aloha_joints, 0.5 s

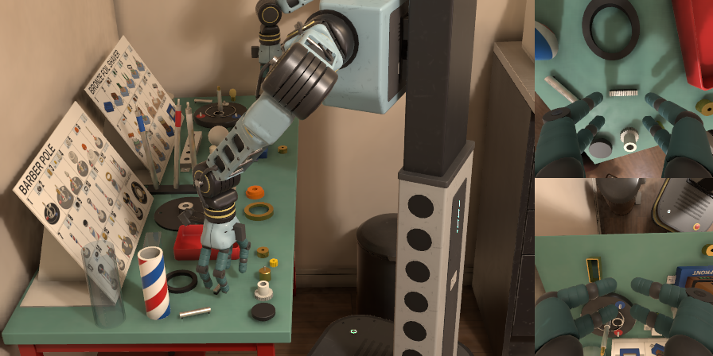R joints 102 59 -124 98 93 -65 -78, 472 -318 111, 0 0 -100, -42 91 0, 14, tips 19 -15 109, 19 15 109, -19 15 109, -19 -15 109. L joints 60 119 -112 131 65 -44 112, 173 444 38, 0 0 -100, 3 -100 0, 54, tips 18 35 131, 19 -35 131, -19 -35 131, -19 35 131. Torso joints 711. Base. Camera -530 1479 906, 44 -77 -47, -88 -48 -5
[1.040, 2.070, -1.957, 2.282, 1.131, -0.769, 1.949, 0.48, 0.018, 0.035, 0.131, 0.019, -0.035, 0.131, -0.019, -0.035, 0.131, -0.019, 0.035, 0.131, 1.776, 1.033, -2.167, 1.708, 1.621, -1.140, -1.368, 0.13, 0.019, -0.015, 0.109, 0.019, 0.015, 0.109, -0.019, 0.015, 0.109, -0.019, -0.015, 0.109, 0.711, 0.000, 0.000, 0.000]

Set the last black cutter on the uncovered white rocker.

[1.040, 2.069, -1.957, 2.287, 1.126, -0.772, 1.957, 0.49, 0.018, 0.035, 0.131, 0.019, -0.035, 0.132, -0.019, -0.036, 0.131, -0.019, 0.035, 0.131, 1.776, 1.033, -2.167, 1.708, 1.621, -1.140, -1.368, 0.13, 0.019, -0.016, 0.110, 0.019, 0.016, 0.109, -0.019, 0.015, 0.109, -0.019, -0.015, 0.109, 0.711, 0.000, 0.000, 0.000]
